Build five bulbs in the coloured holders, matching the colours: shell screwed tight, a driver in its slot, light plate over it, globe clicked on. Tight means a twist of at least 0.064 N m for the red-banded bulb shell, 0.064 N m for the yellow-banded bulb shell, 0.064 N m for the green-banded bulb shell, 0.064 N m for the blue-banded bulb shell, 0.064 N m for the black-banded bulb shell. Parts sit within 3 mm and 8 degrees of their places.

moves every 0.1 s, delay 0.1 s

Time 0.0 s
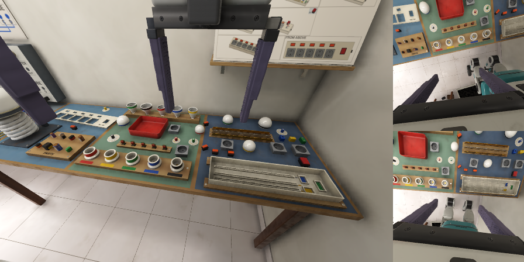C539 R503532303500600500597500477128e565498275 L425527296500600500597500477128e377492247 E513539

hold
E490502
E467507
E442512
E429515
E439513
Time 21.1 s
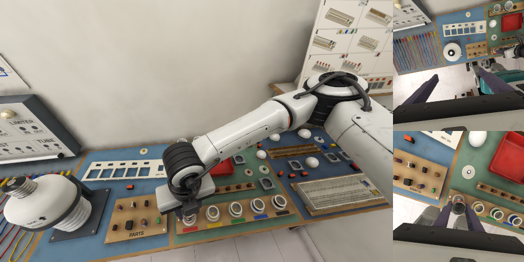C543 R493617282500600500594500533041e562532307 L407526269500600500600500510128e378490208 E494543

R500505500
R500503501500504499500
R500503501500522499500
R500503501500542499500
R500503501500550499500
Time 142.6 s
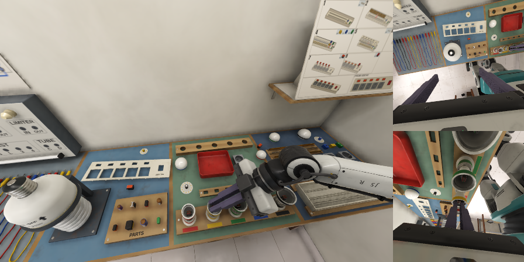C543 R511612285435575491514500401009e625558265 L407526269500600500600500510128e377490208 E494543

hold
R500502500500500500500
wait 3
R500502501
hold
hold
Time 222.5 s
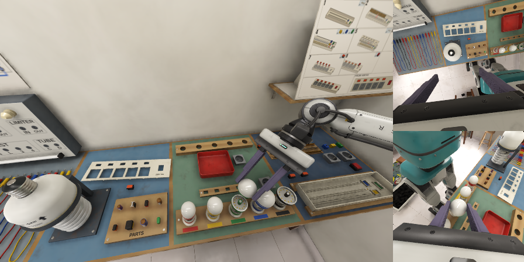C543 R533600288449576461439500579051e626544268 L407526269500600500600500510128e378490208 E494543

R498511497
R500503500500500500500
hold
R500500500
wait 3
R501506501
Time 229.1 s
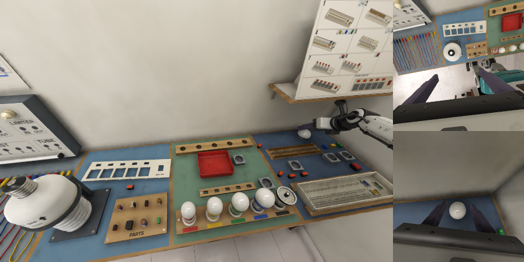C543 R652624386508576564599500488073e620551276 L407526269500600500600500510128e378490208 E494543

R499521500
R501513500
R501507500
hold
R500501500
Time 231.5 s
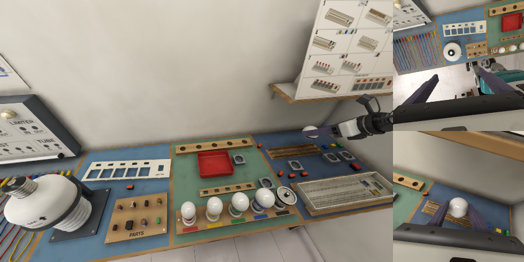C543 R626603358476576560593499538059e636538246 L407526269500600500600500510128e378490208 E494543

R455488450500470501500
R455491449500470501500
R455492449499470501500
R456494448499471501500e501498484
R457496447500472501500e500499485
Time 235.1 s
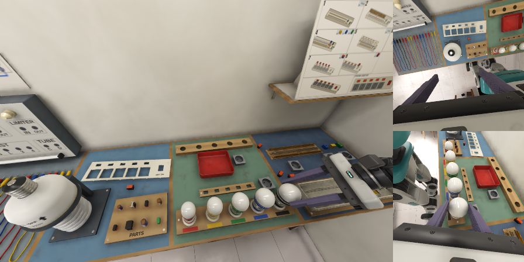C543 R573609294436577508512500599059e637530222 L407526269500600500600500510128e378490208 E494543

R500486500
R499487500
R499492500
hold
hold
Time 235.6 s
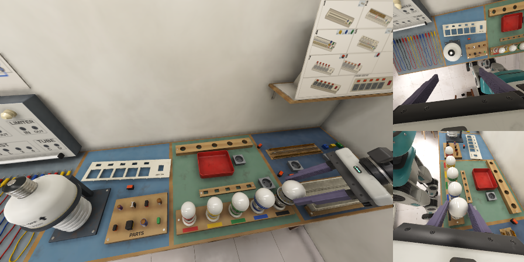C543 R573604294436577508512500599059e636529220 L407526269500600500600500510128e378490208 E494543

hold
hold
R500507500
R501514500
R501514501
R500512500
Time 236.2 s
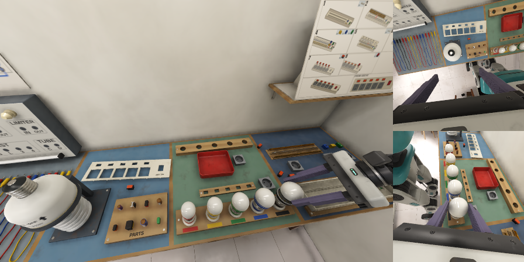C543 R573608294436576508512500599059e637529222 L407526269500600500600500510128e378490208 E494543

R500509500500500500500
R500506500
R500506500
R501508500
hold
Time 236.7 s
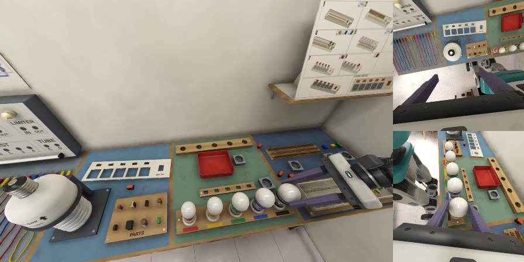C543 R573610294435576508512500599059e637530223 L407526269500600500600500510128e378490208 E494543

hold
R501503499e500504498
R501500499
R501499499
hold
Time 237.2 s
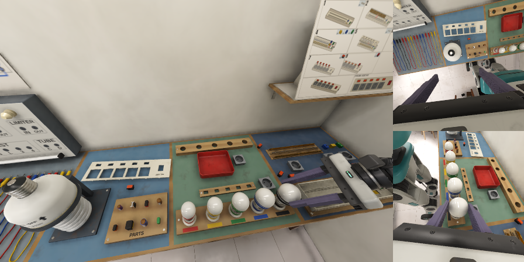C543 R573610294436576508512500599059e637531222 L407526269500600500600500510128e378490208 E494543

hold
hold
R500494500
R500488500
R500486500
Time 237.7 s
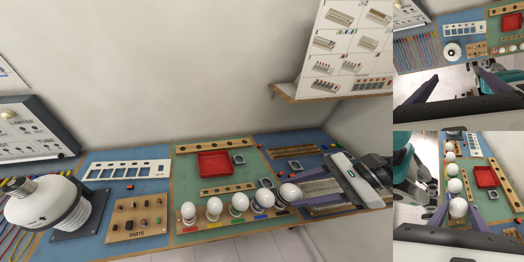C543 R573607294436577508512500599059e637530221 L407526269500600500600500510128e378490208 E494543

R500487500
R500492500
hold
hold
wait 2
R500507501
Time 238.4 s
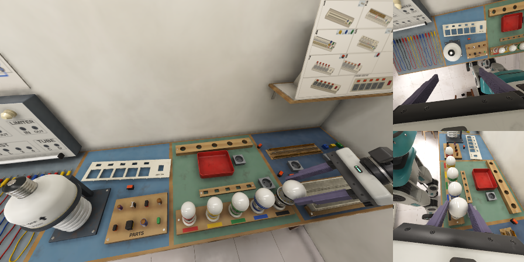C543 R573604294436576508512500599059e637530220 L407526269500600500600500510128e378490208 E494543

R500514501
R500515500
R500513500
R500509500
R500506500
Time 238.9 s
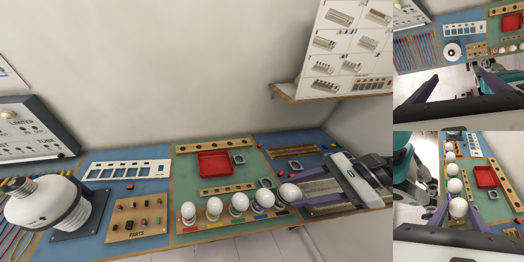C543 R573610294436576508512500599059e637530222 L407526269500600500600500510128e378490208 E494543

R500507500
R501508499
hold
hold
R501504499
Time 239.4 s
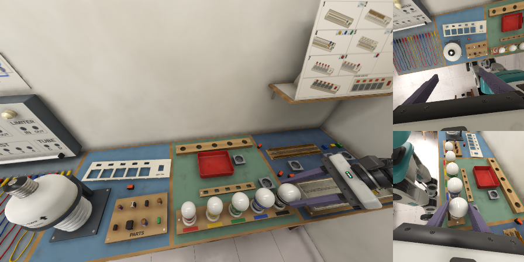C543 R573610295435576508512500599059e637530223 L407526269500600500600500510128e378490208 E494543

R501500499
R501499499
hold
hold
R500498500
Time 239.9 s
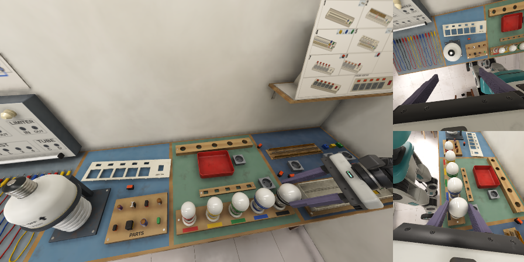C543 R573610294436576508512500599059e637530222 L407526269500600500600500510128e378490208 E494543

R500496500500500501500
R500495500501500505500
R499495500501500509500
R498496500501500511500
R499498501502500512500
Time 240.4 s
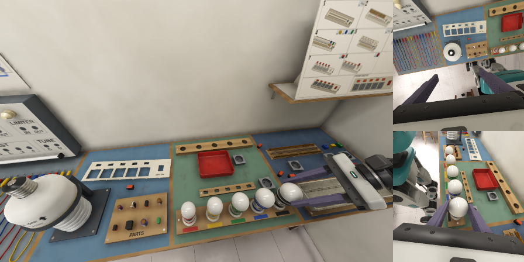C543 R573608294429570509512500599059e637530221 L407526269500600500600500510128e378490208 E494543

R499499500502500511500
R499499500501500508500
hold
R500500500
hold
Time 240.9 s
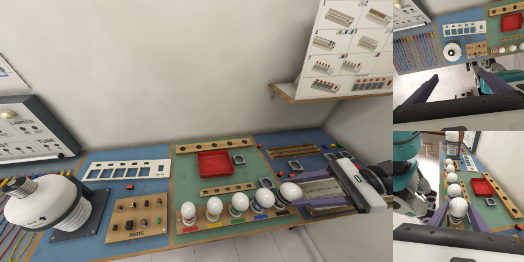C543 R573607294420559510512500599059e637531222 L407526269500600500600500510128e378490208 E494543

hold
hold
R500504500
R500507500
R500506500
R500505500
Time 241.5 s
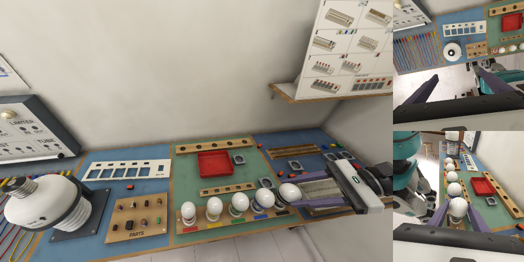C543 R573609294420559510512500599059e637532223 L407526269500600500600500510128e378490208 E494543

R500505500
R500505500
R500504500
R500504500
R500504499
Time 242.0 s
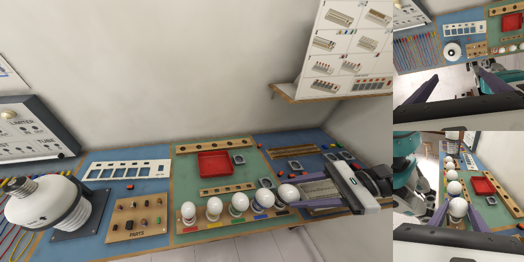C543 R573611294420559510512499599059e637532224 L407526269500600500600500510128e378490208 E494543

hold
hold
R500502499
R500499499
hold
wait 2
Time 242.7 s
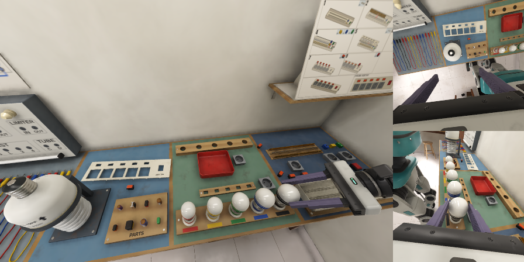C543 R573610294420560511512499599059e637532223 L407526269500600500600500510128e378490207 E494543

R500499499499500500514
R500499499499500500511
hold
hold
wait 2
R501499501
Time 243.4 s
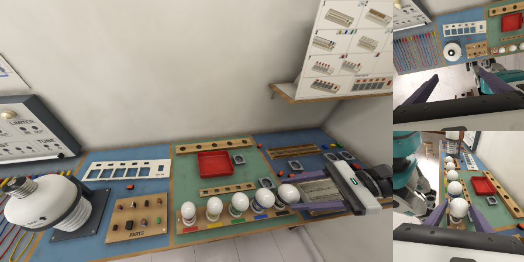C543 R573610294420559510512499599070e637532223 L407526269500600500600500510128e378490208 E494543

R500492501e500503495
R500482500
R500466501
R501452503
R504445509
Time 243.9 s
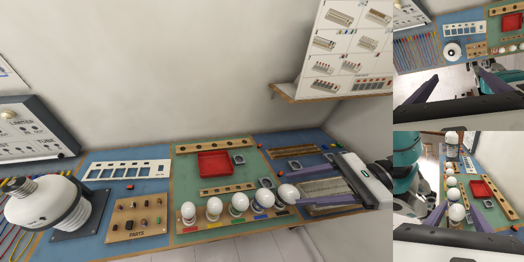C543 R573599295420560510512500599070e637531219 L407526269500600500600500510128e378490208 E494543

R507445516
R509449523
R510454526e503508522
R508467521
R505480514
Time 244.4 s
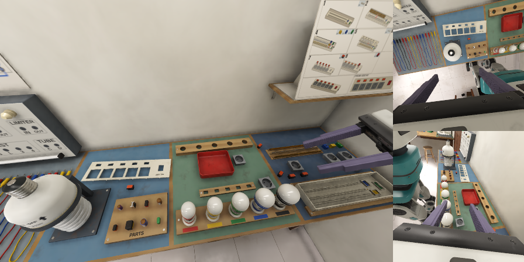C543 R577571305421560510512500599070e637532222 L407526269500600500600500510128e378490208 E494543

R502491507500500501500
hold
hold
hold
hold
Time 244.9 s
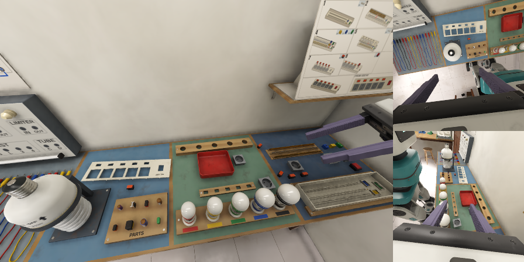C543 R578568307420559510512500599070e637533226 L407526269500600500600500510128e378490208 E494543

hold
hold
hold
hold
hold
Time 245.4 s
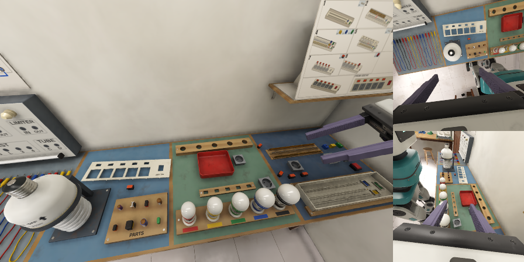C543 R578568307420559510512500599070e637532226 L407526269500600500600500510128e378490208 E494543

done
